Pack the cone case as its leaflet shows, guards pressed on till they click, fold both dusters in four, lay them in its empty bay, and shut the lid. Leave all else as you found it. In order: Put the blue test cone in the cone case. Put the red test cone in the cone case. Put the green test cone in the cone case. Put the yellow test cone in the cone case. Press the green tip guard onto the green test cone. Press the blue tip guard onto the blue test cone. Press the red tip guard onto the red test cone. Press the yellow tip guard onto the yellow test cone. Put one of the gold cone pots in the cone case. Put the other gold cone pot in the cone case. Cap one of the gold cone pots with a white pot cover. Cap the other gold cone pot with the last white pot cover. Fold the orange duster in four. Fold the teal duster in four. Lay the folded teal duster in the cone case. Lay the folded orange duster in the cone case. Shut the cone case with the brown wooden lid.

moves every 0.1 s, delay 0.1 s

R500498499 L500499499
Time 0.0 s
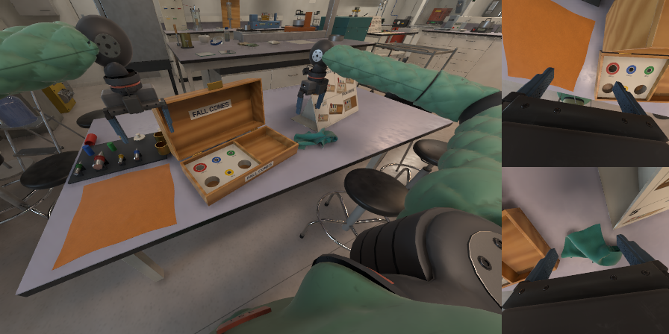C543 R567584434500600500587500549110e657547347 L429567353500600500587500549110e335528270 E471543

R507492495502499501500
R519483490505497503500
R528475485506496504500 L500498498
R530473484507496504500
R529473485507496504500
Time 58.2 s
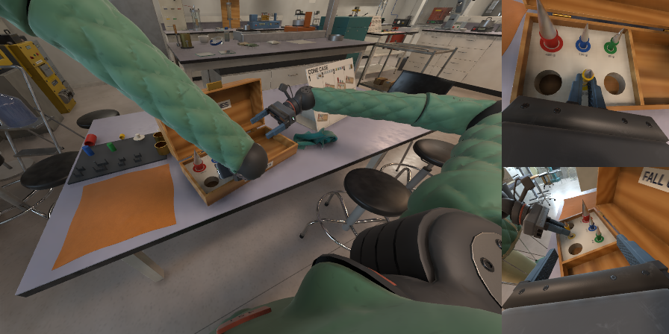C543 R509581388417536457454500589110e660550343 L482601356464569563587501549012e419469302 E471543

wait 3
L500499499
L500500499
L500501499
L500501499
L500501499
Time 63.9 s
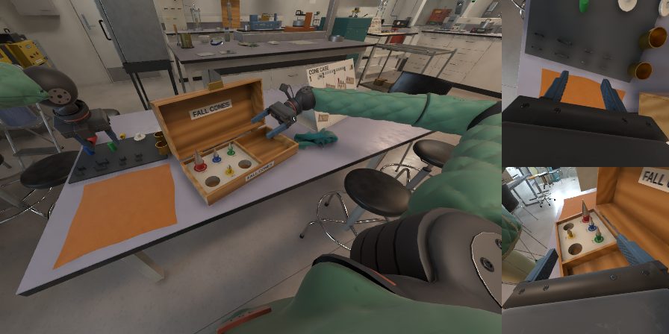C543 R510581389417536457454500589110e661550343 L374585369485595526587500549061e332499244 E471543

L465507535498500499500e505516529
L467505534e506515529
L470505530499500500500e506516527
L479503522499500500500e505514523
L488500512e504509516
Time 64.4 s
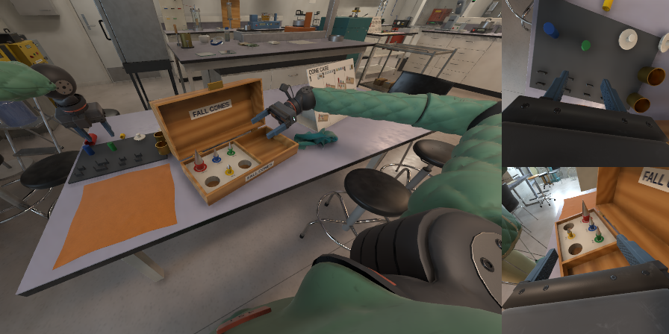C543 R510581388417536457454500589110e661550343 L357589386487597522587501549061e334505254 E471543

L496499504e503504510
L500498499501500500500
hold
hold
hold
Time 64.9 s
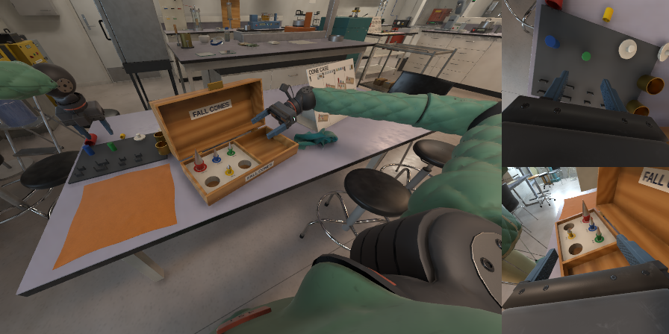C543 R510581388417536457454500589110e661550343 L355589388487597523587500549061e334506255 E471543

L497506503500500500495
L493513508500500500487
L490521514
L489524516500500500494e506518524
L490528515e506520524
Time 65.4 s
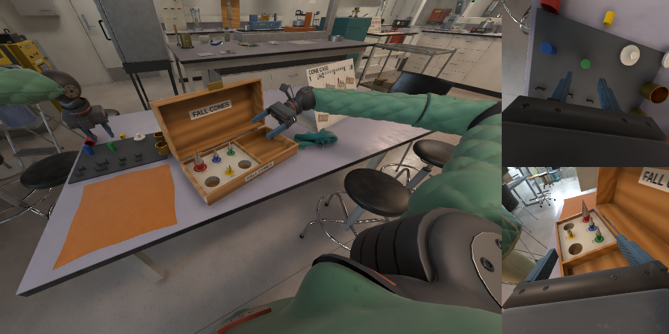C543 R510581388417536457454500589110e661550343 L352597393487597522587500549042e335511260 E471543

L492529512501500500496e505520521
L494527507
L496521502
L499511500
hold
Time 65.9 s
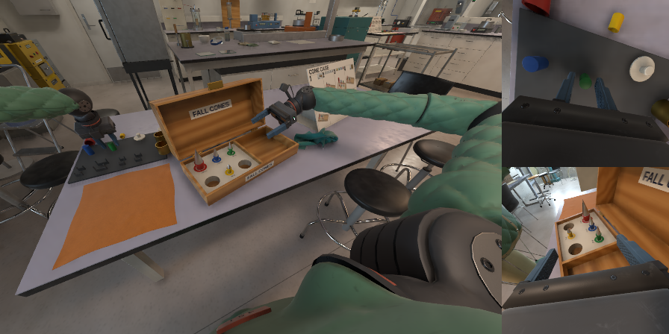C543 R510581388417536457454500589110e661550342 L350609397487597523587500549038e335517265 E471543

hold
hold
L500499498500500500462
hold
hold
hold
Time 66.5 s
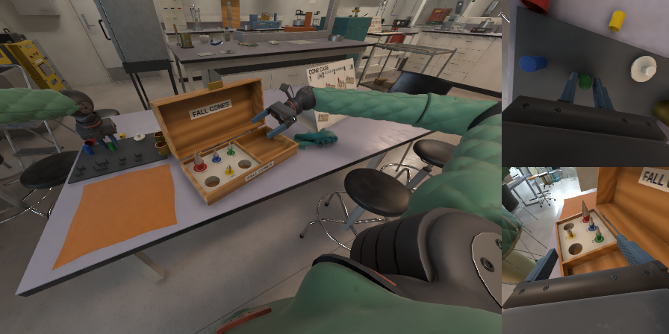C543 R510581388417536457454500589110e661550343 L350609397487597523587500549020e335517265 E471543

hold
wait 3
L500486498
L501472497e503492501
L505459492e503484496
L511457486e502481492
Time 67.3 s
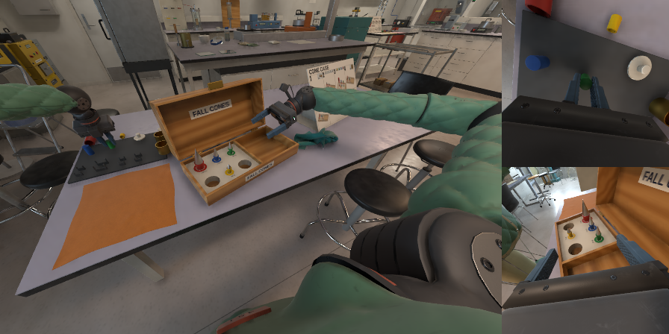C543 R510581388417536457454500589110e661550342 L350603397487597523587500549019e335512262 E471543

L520464476e500482487
L529473468e498484484
L534481463e497486483
L535484462e498487484
L536487461e499488485
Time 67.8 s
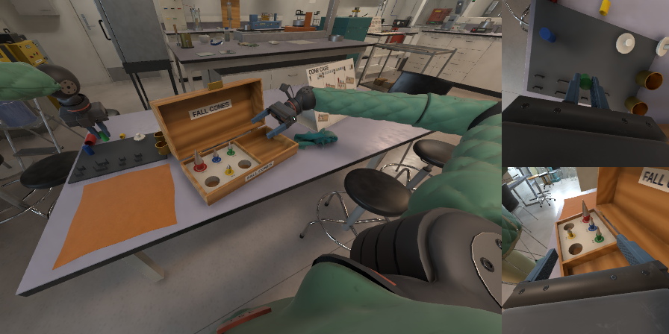C543 R510581388417536457454500589110e661550343 L363588383487596523587500549019e334502251 E471543

L537487461e499489486
L536487462e500489488
L536488462e501489489
L537489462e502489490
L539488464e503489494
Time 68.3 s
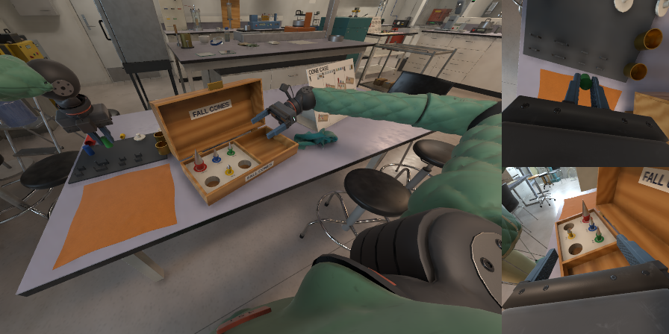C543 R510581389417536457454500589110e661550343 L382582364487596523587500549019e333495241 E471543

L542489468e506488500
L543489472e509487505
L546490477e512487512
L549490481e515485517
L551492486e519485524
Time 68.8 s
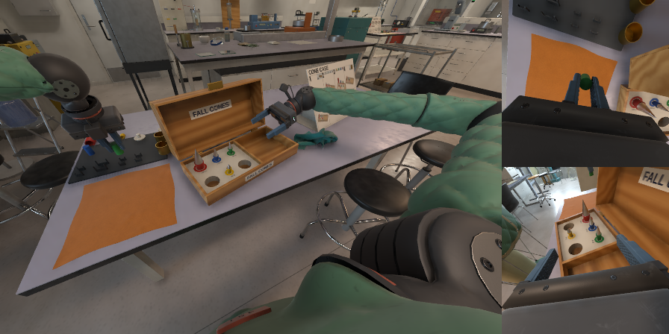C543 R510581389417536457454500589110e661550343 L404577350487596523587500549019e338487242 E471543

L552492490e522485529
L552493494e525485532
L552493497e527486534
L552495502e530488538
L551495509e533490541
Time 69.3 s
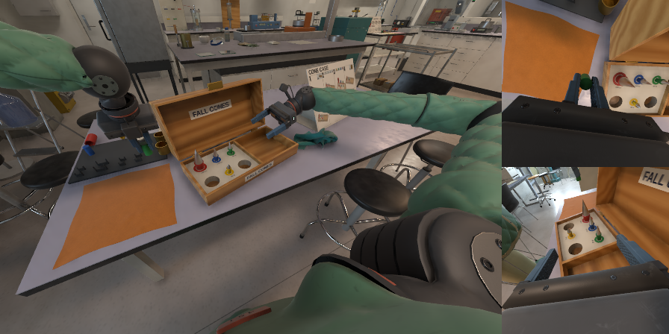C543 R509581389417536457454500589110e660550343 L431574347487596523587500549019e351477257 E471543

L548497516e535493543
L547498521e537496544
L545498525e537499544
L545498527e538502544
L544498528e538504541
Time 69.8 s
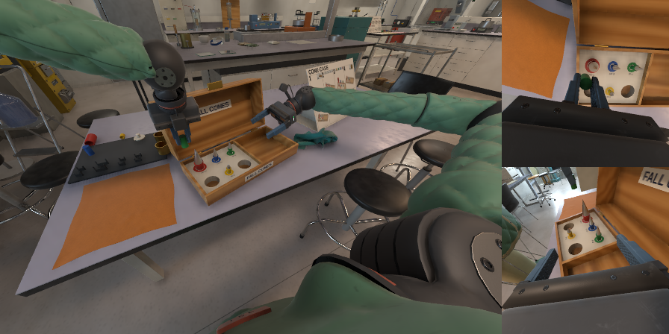C543 R509581388417536457454500589110e660550343 L455573358487597522587501549019e369474277 E471543

L544500529e540506541
L541503530e539509539
L538506533e538513539
L528515536e533519537
L519523536e527524535
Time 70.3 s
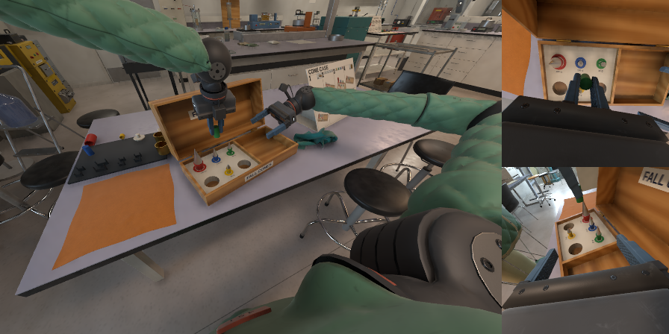C543 R509581388417536457454500589110e660550343 L476575374487597522587501549019e388478296 E471543

L509528526e519524528
L504526514e511521521
L501516505e506515513
L499505500e503509508
Le502506505
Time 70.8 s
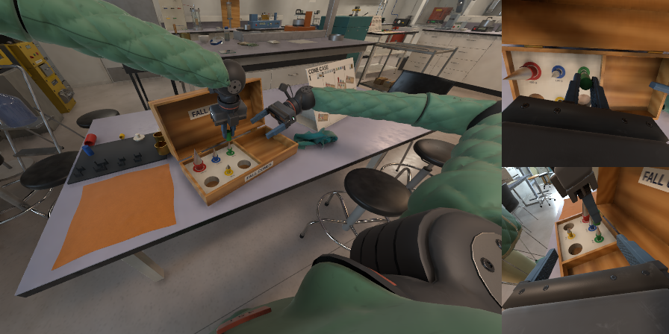C543 R509581388417536457454500589110e660550343 L480587384487597523587500549019e393484303 E471543

hold
L500500499
L500503500
L499507499
L499509499
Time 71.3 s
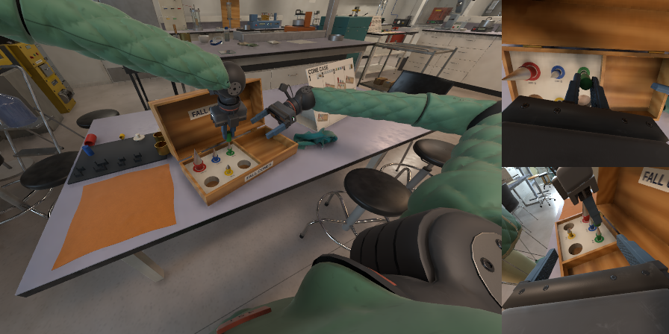C543 R509581388417536457454500589110e660550343 L480588384487597523587500549019e392485303 E471543

L500510499
L500510499
L500510498
L500507498e505507507
L500504499e505505506
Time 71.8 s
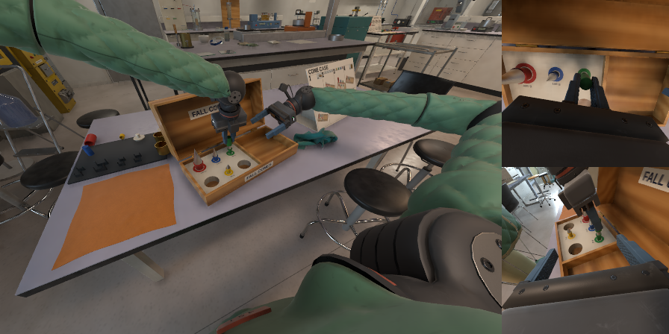C543 R509581388417536457454500589110e660550343 L480594384487597523587500549019e393488305 E471543

L499501499
L499501499
L500502499
L500502499
L500502498
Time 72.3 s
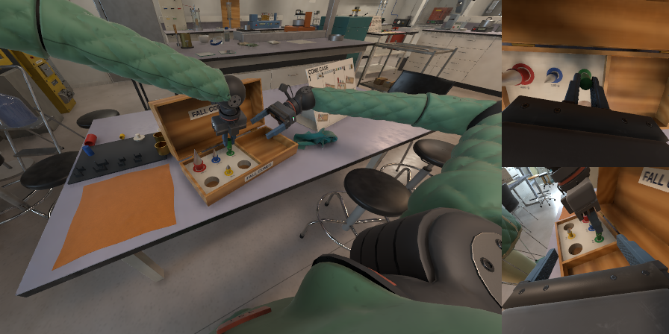C543 R509581388417536457454500589110e660550343 L480596384487597523587500549019e393488306 E471543

L500502498
L500502499
L499503499
hold
hold
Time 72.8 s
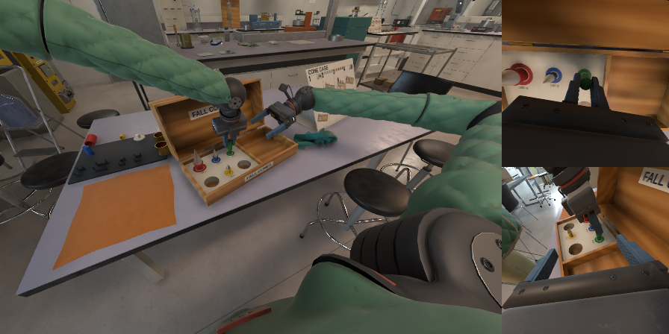C543 R509581388417536457454500589110e660550343 L480597385487596523587500549019e393489306 E471543

hold
L500504499
hold
L499505499
L499505499
L499506499
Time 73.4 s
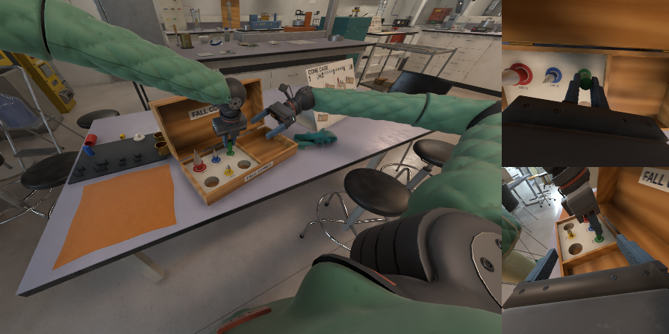C543 R509581388417536457454500589110e660550343 L480597385487596523587500549019e393489307 E471543

L499507499
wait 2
L499505499
L499503499
L499501499
L499499499
L499497499
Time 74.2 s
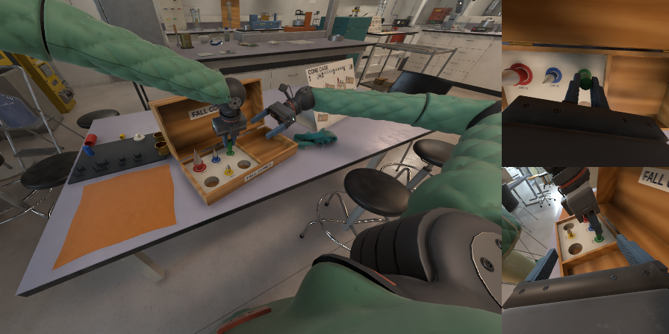C543 R509581388417536457454500589110e660550343 L480597384487597523587500549019e393489306 E471543

L499495499
hold
hold
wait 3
L500500499
hold
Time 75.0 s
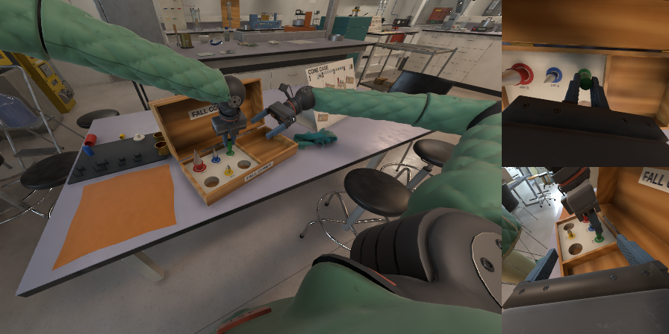C543 R509581388417536457454500589110e660550343 L480596384487597522587500549019e393489306 E471543

L499501499500500500510
hold
L499500499501500500523
hold
hold
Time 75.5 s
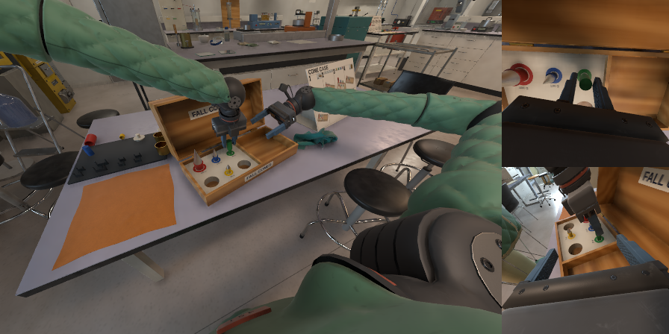C543 R509581388417536457454500589110e660550343 L480597384487597523587500549042e393489306 E471543

hold
L500496498
L501486497e504497500
L502475495e504491496
L502469494e503490495
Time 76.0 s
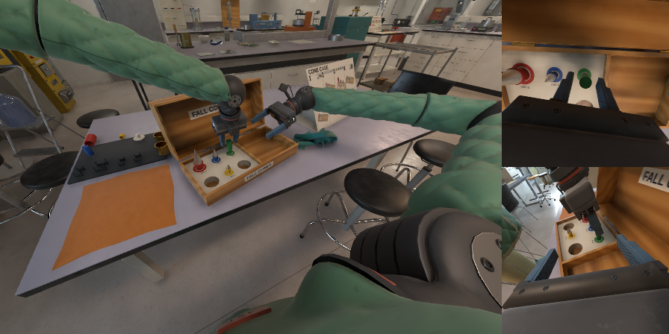C543 R509581388417536457454500589110e660550343 L481592384487596523587500549042e393486304 E471543

L501471494e501493496
L501481496
hold
L499499499
hold
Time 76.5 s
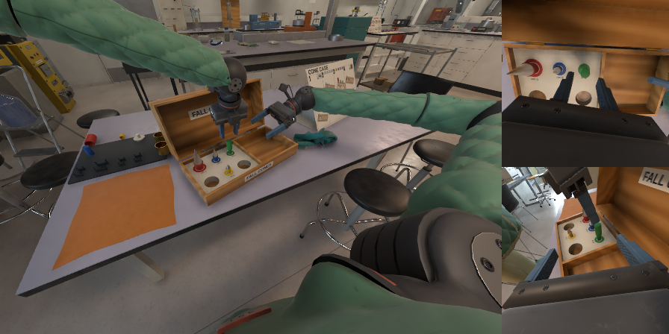C543 R509581388417536457454500589110e660550343 L481585383487596523587500549042e393482302 E471543

hold
hold
L495492489
L489486479
L482479468500500500500
L477477463500500500503e477486475
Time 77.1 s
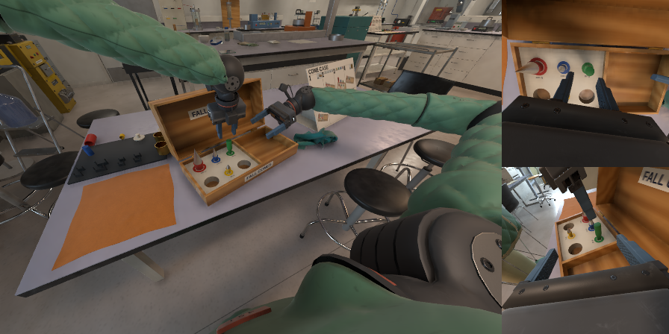C543 R509581388417536457454500589110e660550343 L478581377487596523587500549042e387479296 E471543

L470481462e472488471
L463487464499500500508e468494470
L458494468499500500500e465500471
L456497471500500500504e464503470
L455500472e464505469
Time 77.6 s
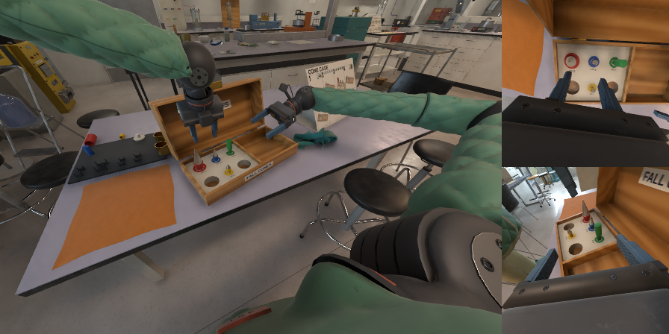C543 R509581388417536457454500589110e660550343 L461574360487596523587500549054e369474277 E471543

L455501473499500500504e465508469
L452500476e465509467
L451501480e466511468
L449501485e467514468
L449502491e470516471
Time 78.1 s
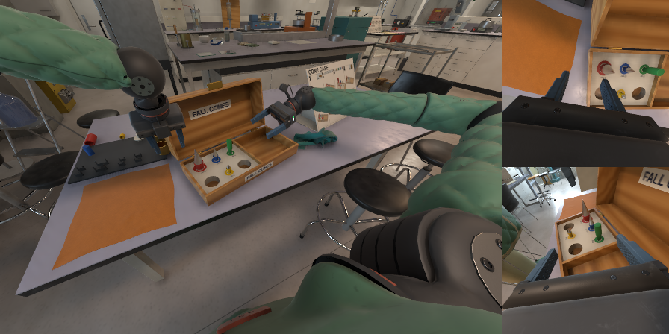C543 R509581388417536457454500589110e660550343 L437576348488597523588500548058e351478258 E471543

L448502497e473517473
L448502501e475518475
L448503503e477519477
L448503504e479519479
L448502506e482518481
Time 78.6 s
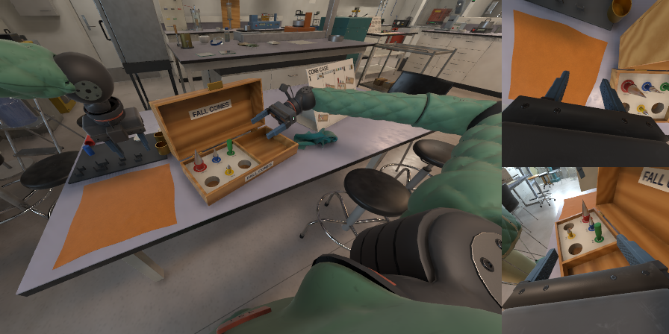C543 R509581389417536457454500589110e661550343 L411577348488597522588500548058e338487242 E471543

L449503507e484517484
L449505510e486517488
L450506513e488517493
L451507517e491517498
L452507520e493516503
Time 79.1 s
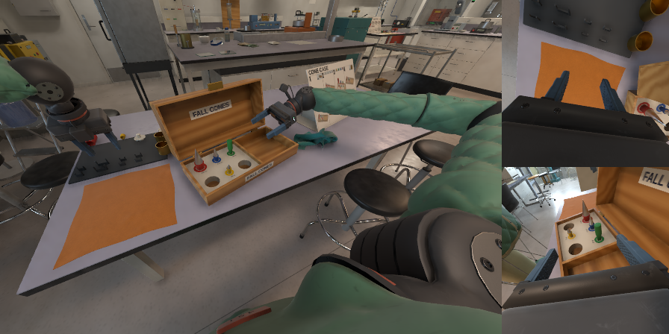C543 R510581389417536457454500589110e661550343 L384580354488597522588500548058e331495234 E471543

L455508522e495516508
L456509524e496515511
L456510526e498516515
L458510526e499515518
L457510527e500516520
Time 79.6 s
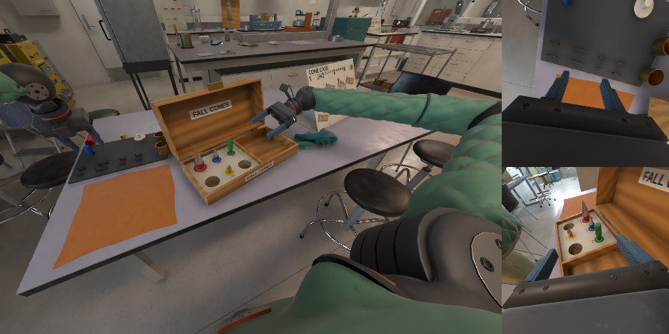C543 R510581389417536457454500589110e661550343 L361585366488597522588500548058e329502237 E471543

L457510527e500516521
L456510527e501517522
L459510526e502517523
L464509523e503516522
L473506517e503513519
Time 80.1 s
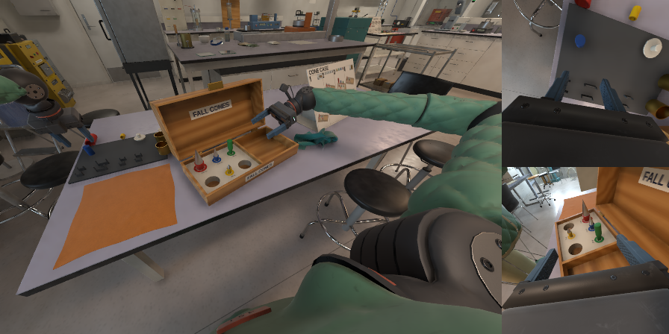C543 R510581388417536457454500589110e661550343 L340592380488597522587500548058e329509246 E471543

L484502509
hold
L499498499
hold
L499500500501500500497
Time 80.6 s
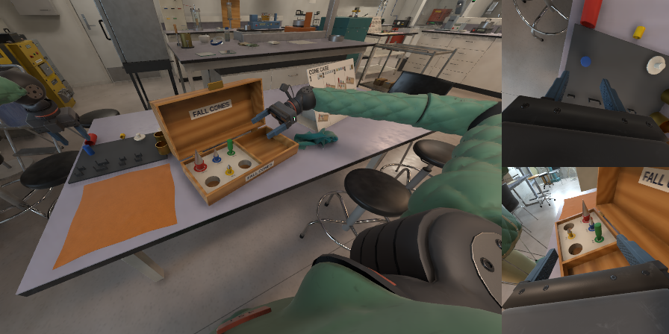C543 R510581388417536457454500589110e661550343 L334593383487597522587500548058e329510247 E471543

L497504503
L495509507500499500491
L492514511
L491518513500500500495
L491522511501500500500e504515520
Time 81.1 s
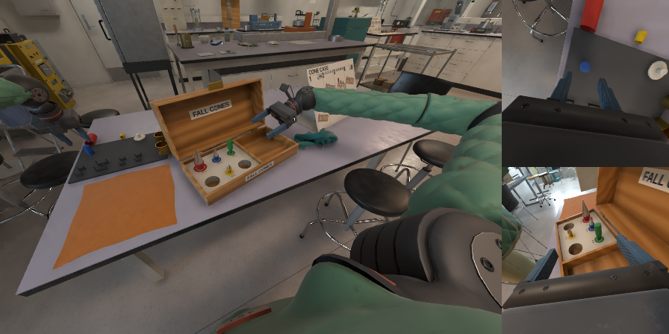C543 R510581388417536457454500589110e661550343 L331597387487597522587500549043e329514252 E471543

L494524507501500500497
L497521503
L499516501
L499508500
hold
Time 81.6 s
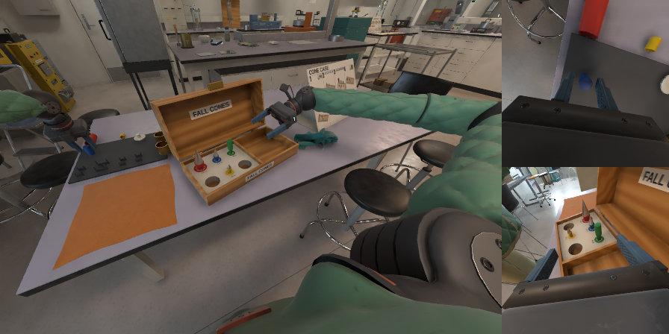C543 R510581388417536457454500589110e661550343 L329608390487597523587500549040e330519255 E471543

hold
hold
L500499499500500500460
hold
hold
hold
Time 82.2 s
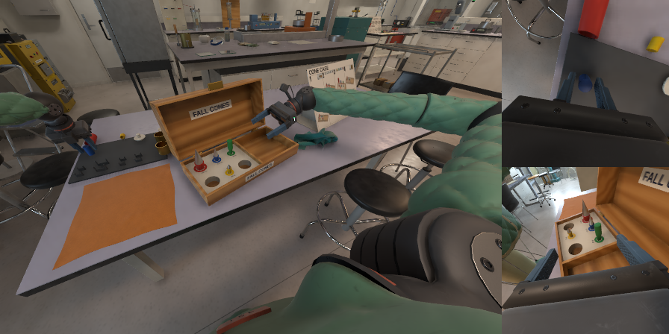C543 R510581388417536457454500589110e661550343 L329609390487597523587500549022e330519256 E471543

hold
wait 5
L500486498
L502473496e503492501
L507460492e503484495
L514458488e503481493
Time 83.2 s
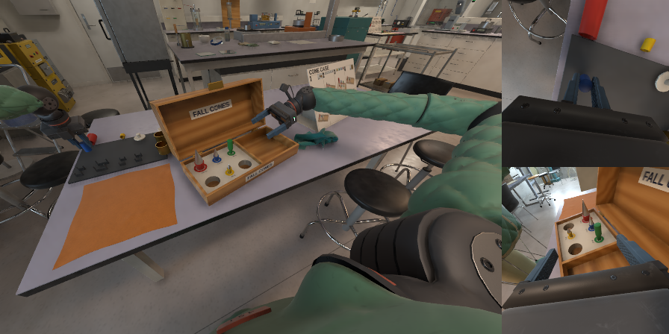C543 R510581388417536457454500589110e661550342 L331600389487596523587500549022e330515253 E471543

L525464481e502482490
L534475475e500486488
L539484471e500487487
L541486471e500488489
L542489471e501488490
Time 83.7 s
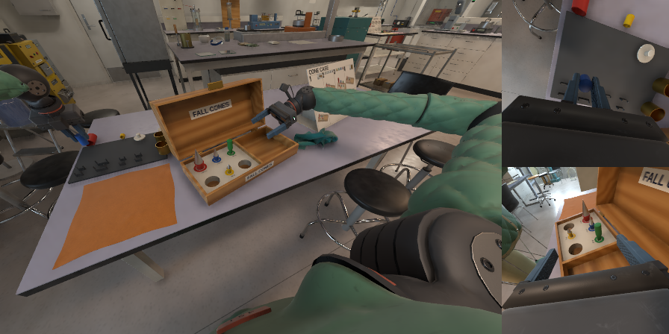C543 R510581388417536457454500589110e661550343 L348587378487596523587500549022e329505243 E471543

L542489471e501490492
L543489471e502490493
L544490470e503490495
L544490470e504489496
L543490470e504489497
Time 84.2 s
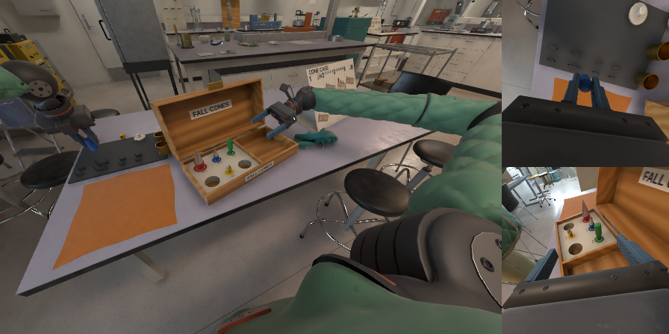C543 R510581389417536457454500589110e661550343 L370582363487596523587500549022e330498237 E471543

L544490472e505489500
L545490474e507488503
L546490476e509488507
L546491478e510487511
L548491481e513486516
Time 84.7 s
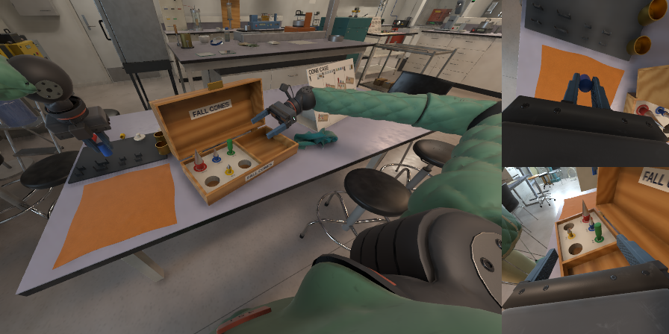C543 R510581389417536457454500589110e661550343 L393578351487596523587500549022e334490236 E471543

L550492484e516485521
L551492489e518485525
L552492492e521484529
L552493494e523485532
L551494495e525486533
